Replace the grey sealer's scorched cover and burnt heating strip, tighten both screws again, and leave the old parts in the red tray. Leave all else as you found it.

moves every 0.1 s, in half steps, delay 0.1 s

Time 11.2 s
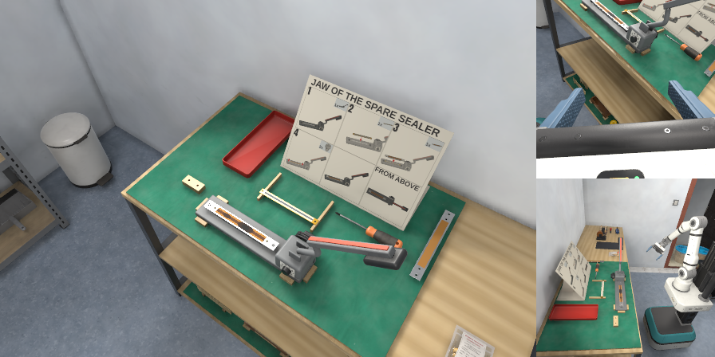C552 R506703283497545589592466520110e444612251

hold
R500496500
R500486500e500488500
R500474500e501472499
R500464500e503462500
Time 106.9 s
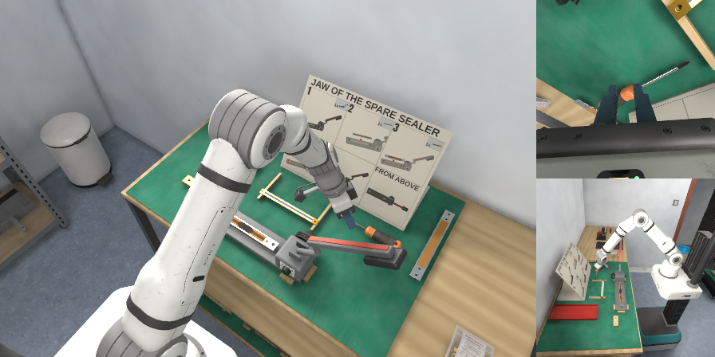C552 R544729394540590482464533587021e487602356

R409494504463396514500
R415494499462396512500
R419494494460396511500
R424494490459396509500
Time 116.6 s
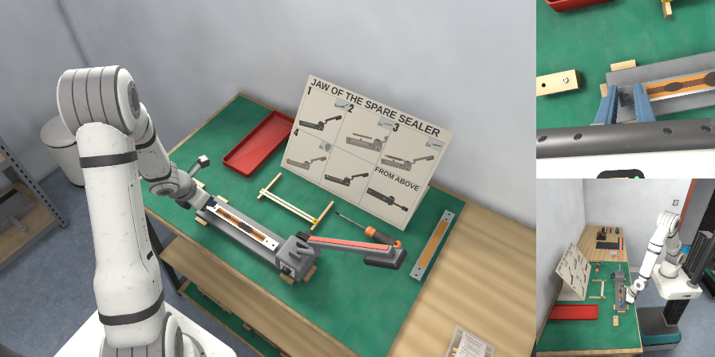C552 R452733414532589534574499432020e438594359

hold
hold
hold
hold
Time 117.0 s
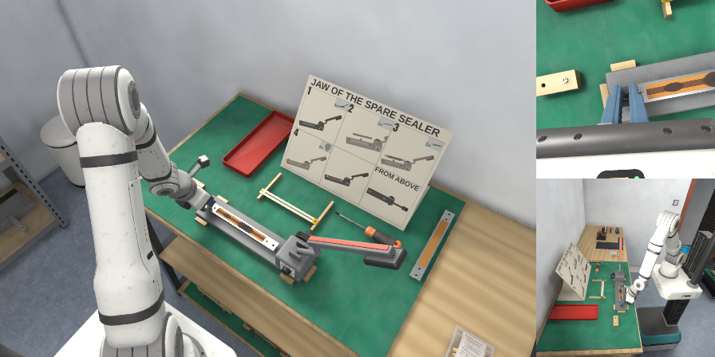C552 R452733414532589534574499432008e438594359

hold
R500500500500500500497
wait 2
R499498501500484500500
R499496501500470500500
R500490500501474501500
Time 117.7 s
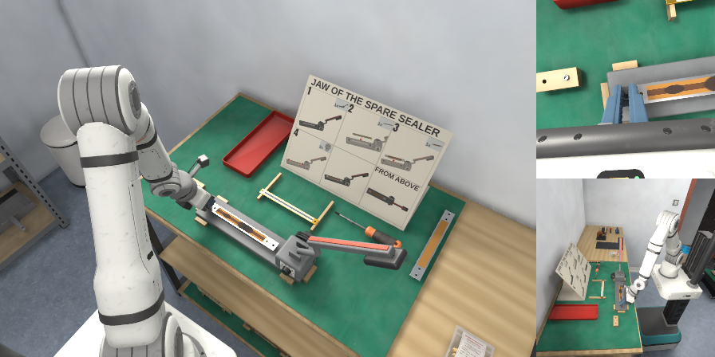C552 R452732414528589537581499441008e440593359

R500486500500486500500
hold
hold
R500500500
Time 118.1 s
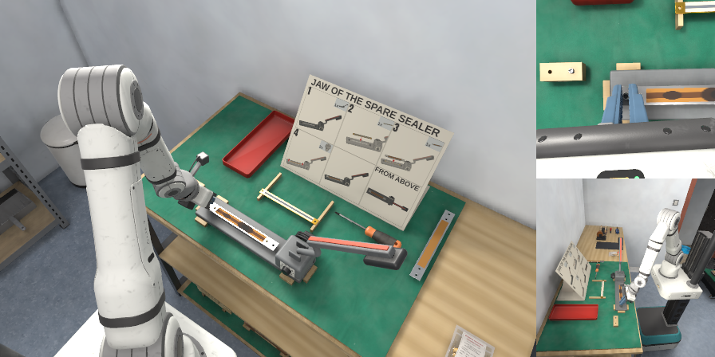C552 R452731414525589539584499446008e441592357

hold
R500498500
R500490500
R496482504
R473482526
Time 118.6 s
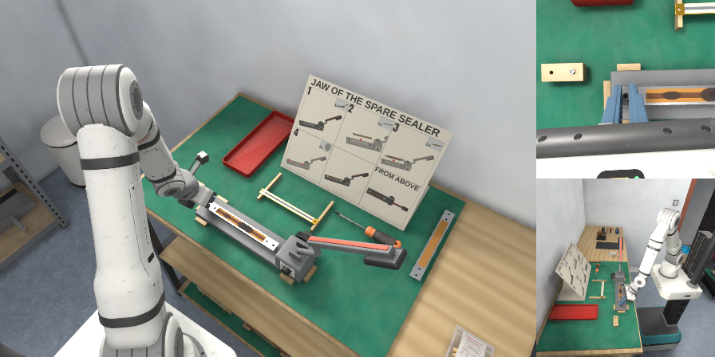C552 R452729415525589539584499446008e441591355

R448486553
R434502570500502500500
R430516574
R432524568501502501500
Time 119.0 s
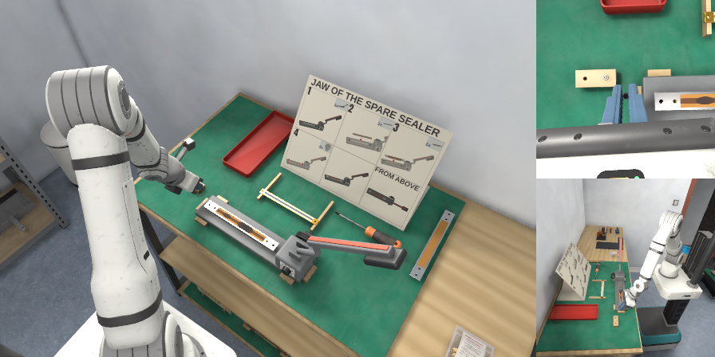C552 R438729428526589538584499445008e433596360

R442526558
R464520538500502500500
R486510517
R496502504
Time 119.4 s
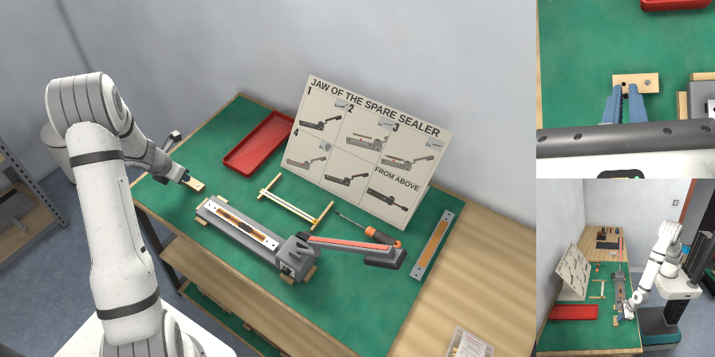C552 R430733437526589538583499444008e428602366

hold
hold
R501500499
R503500500
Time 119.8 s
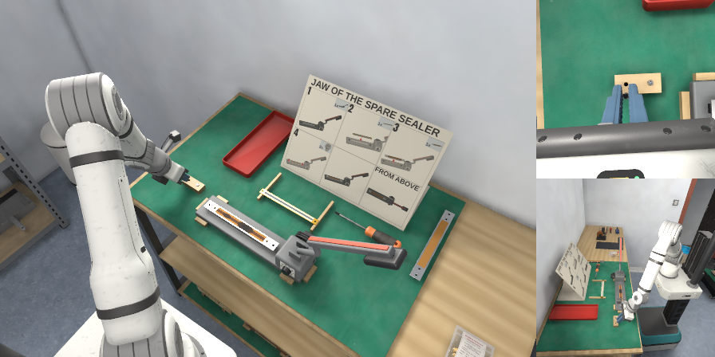C552 R430733436526589538583500444008e428602366

R510508513
R517514523
R512512519
R504506507
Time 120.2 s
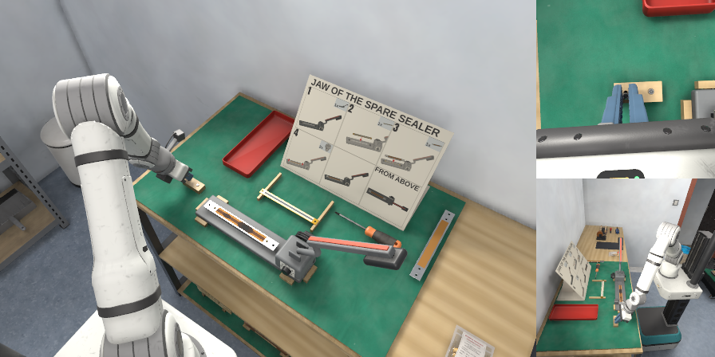C552 R432736440526589538583499444008e429605368

R500504500
R500506500
R500508500
R500506500
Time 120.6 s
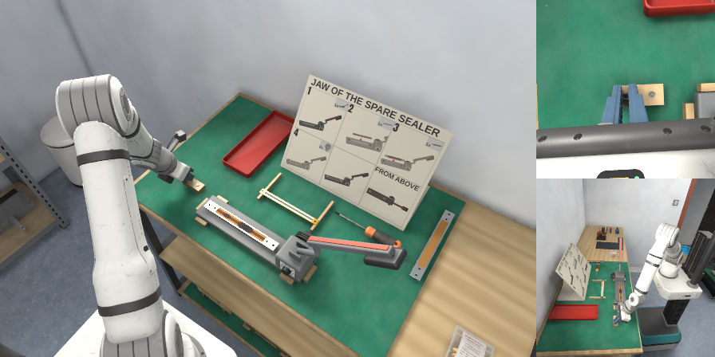C552 R432737440526589538583499444008e429606369

R500504500
hold
hold
hold
R500498500500500500509
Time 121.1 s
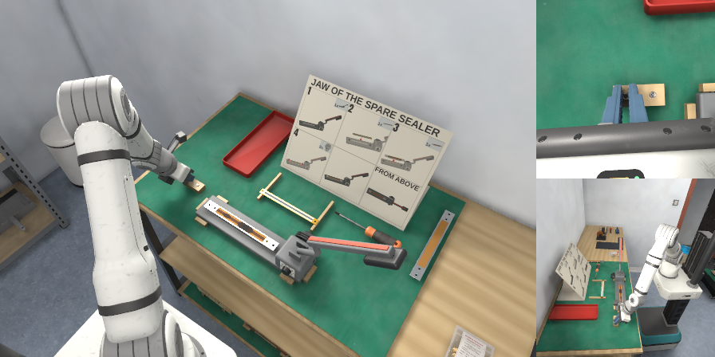C552 R432738440526589538583500444008e429606370

hold
hold
hold
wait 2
R499484496
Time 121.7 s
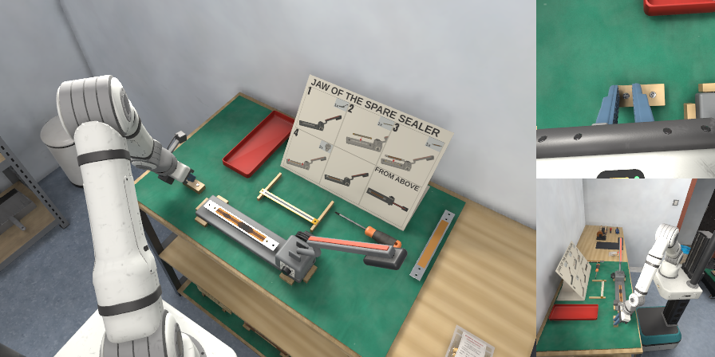C552 R432738440526589538583499444017e429606370

R500470492499504501529
R519468473493524507500
R539474454483546514500
R555478436478562524500
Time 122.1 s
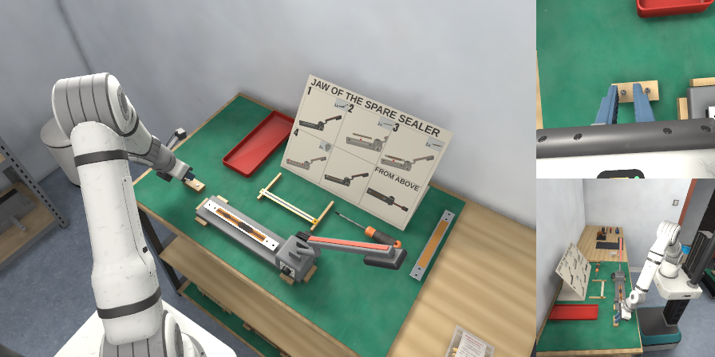C552 R435732436527591531576500434028e432601366

R565484420474574534500
R574490412475582541500
R576492412481586546500
R575494414488588548500
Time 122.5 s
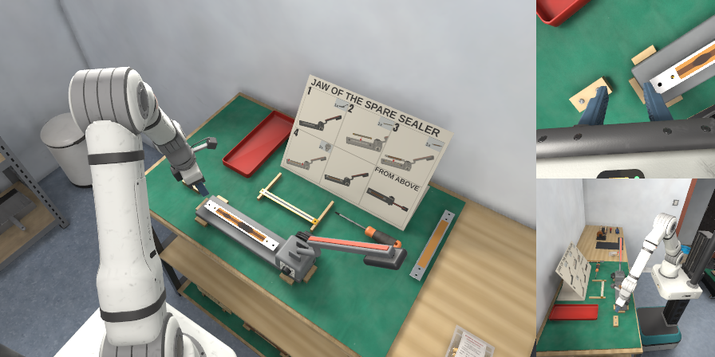C552 R449729419511599503529500404046e447595361

R575494419498586547500
R573496426506584544500
R570500432512580538500
R562506443514568529500
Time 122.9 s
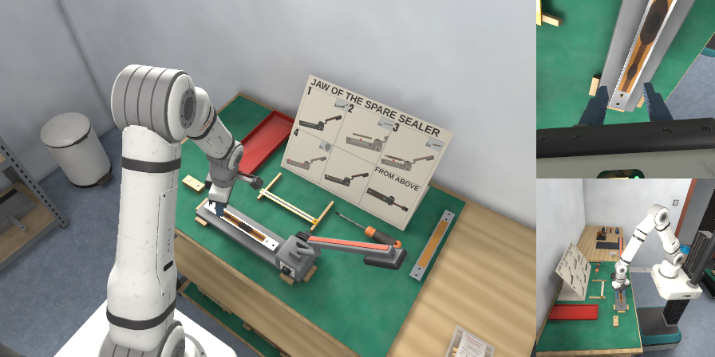C552 R466728403478597508466500406046e467590351

R539510468510542516500
R516510488504520507500
R503506497
hold
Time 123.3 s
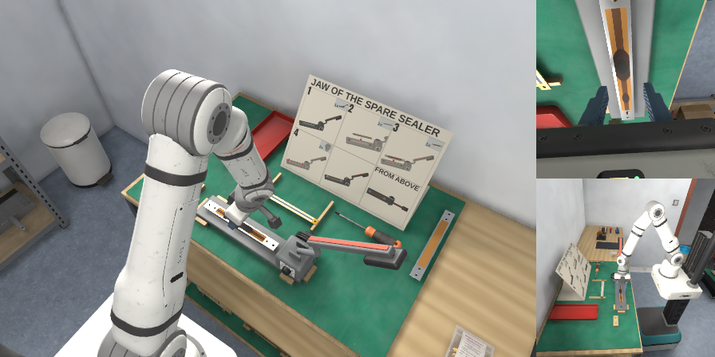C552 R473730397472594521441500419046e473590349

hold
hold
R500500500
hold
R500510503
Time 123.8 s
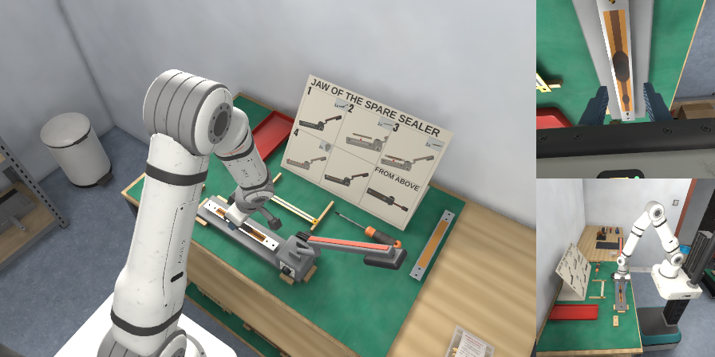C552 R473730396472594521441500419046e473590349

R500522506
R500528506
R500526503
R500518500
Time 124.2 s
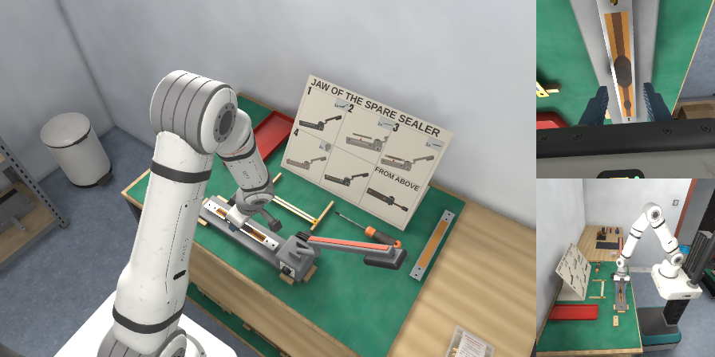C552 R473734397472594521441500419046e475594353

hold
hold
R500498500500500500477
hold
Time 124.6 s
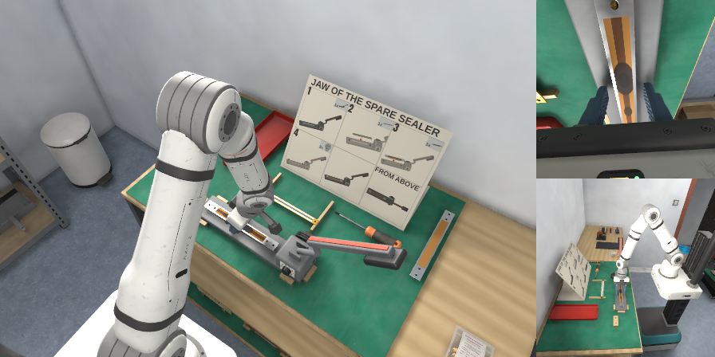C552 R473736397472594521441500419046e475594354

hold
hold
hold
hold
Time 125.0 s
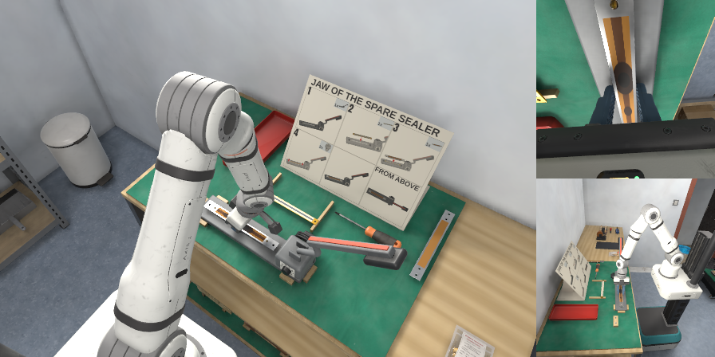C552 R473736397472594521441500419028e475594354

hold
R500500500500500500493
R500500500500500500504
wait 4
R500494500
R500486500
R499476499
R500468503500502500500
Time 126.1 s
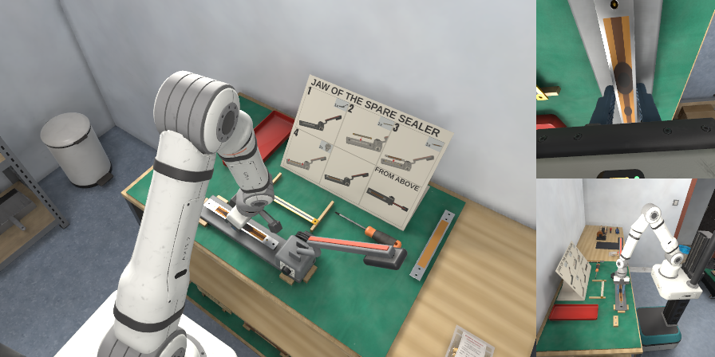C552 R473732397472594521441500419028e474592352

R504468530500518500500
R508474560500534500500
R511484586500546500500
R514492603501556499500
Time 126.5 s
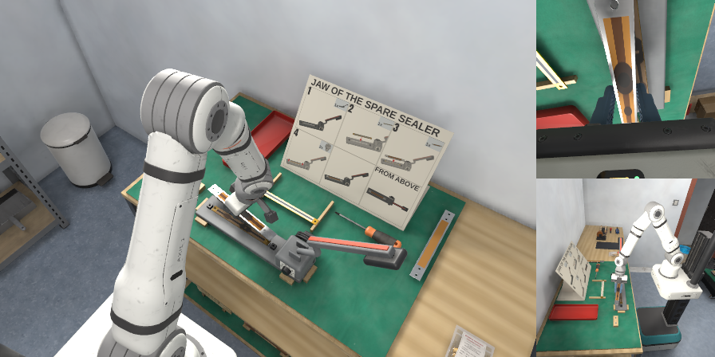C552 R474728409477594526425500434028e471591351

R512496611501558499500
R512498611503558500500
R514498606503554500500
R515500599501552499500
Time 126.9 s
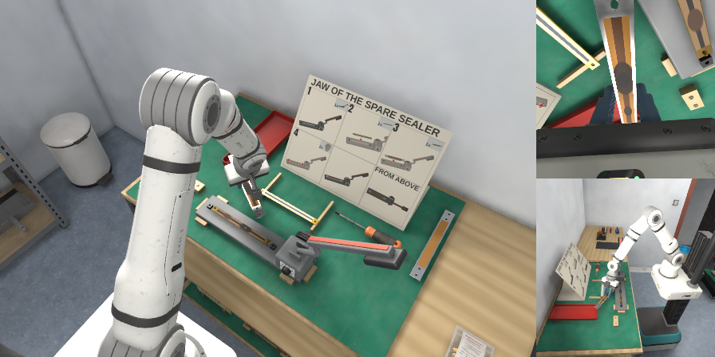C552 R477728432490594534404500471028e467597360

R513500591501548499500
R511500586501546501500
R511502586501546501500
R513504591501546499500
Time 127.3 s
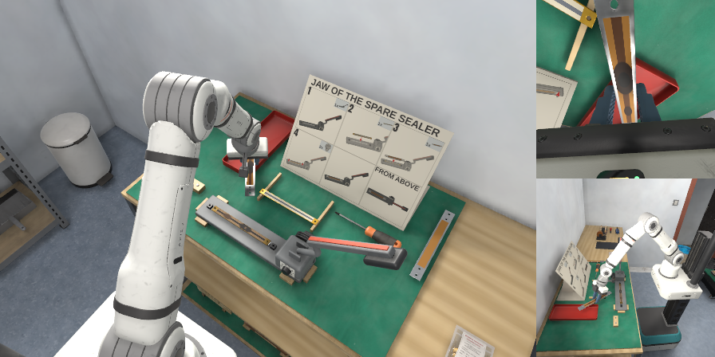C552 R480728452502594535400500506028e464605369

R513504596501550499500
R515506602501554499500
R515508602501554499500
R513512594503548500500
